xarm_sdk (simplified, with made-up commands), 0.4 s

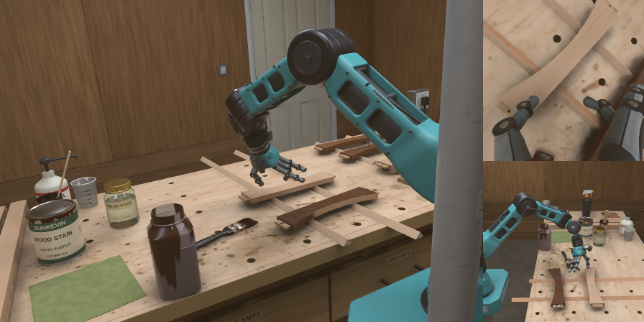R 575 67 76, 20 -41 -89, -69 -70 17, 62, tips 0 -44 121, 19 86 108, 0 33 113, -19 84 110. Camera -331 564 456, 88 -39 -29, -43 -90 -9
arm.set_servo_cartesian([574.9, 67.0, 75.6, 169.2, -25.4, -39.7])
arm.set_gripper_position(496)
arm.move_thumb(0.0, -43.8, 120.9)
arm.move_index(19.3, 86.4, 108.4)
arm.move_middle(0.0, 32.8, 113.1)
arm.move_ring(-19.3, 84.2, 110.4)

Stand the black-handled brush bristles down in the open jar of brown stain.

arm.set_servo_cartesian([548.8, 119.5, 93.4, 167.9, -16.7, -8.2])
arm.set_gripper_position(340)
arm.move_thumb(0.0, -29.5, 108.6)
arm.move_index(19.3, 85.9, 108.3)
arm.move_middle(0.0, 26.9, 109.2)
arm.move_ring(-19.3, 86.1, 108.4)
